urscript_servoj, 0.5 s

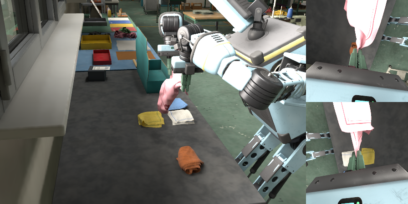R joints 132 26 -82 98 109 -88 -21, 473 -37 286, 1 24 -97, 99 11 4, 2. L joints 127 42 -74 104 107 -103 -25, 472 180 295, 0 -14 -99, -100 1 0, 3. Torso joints 400. Base. Camera 792 1245 710, -17 -90 -40, -98 18 2
servoj([2.3083, 0.4472, -1.4350, 1.7103, 1.8996, -1.5388, -0.3710]) # right
rq_move(250) # right
servoj([2.2244, 0.7407, -1.2850, 1.8095, 1.8692, -1.7968, -0.4295]) # left
rq_move(249) # left
set_torso([0.400])
set_base([0.000, 0.000, 0.0000])

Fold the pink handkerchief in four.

servoj([2.3152, 0.4556, -1.4412, 1.7160, 1.9013, -1.5372, -0.2615]) # right
rq_move(242) # right
servoj([2.2249, 0.7404, -1.2853, 1.8094, 1.8687, -1.7978, -0.4302]) # left
rq_move(255) # left
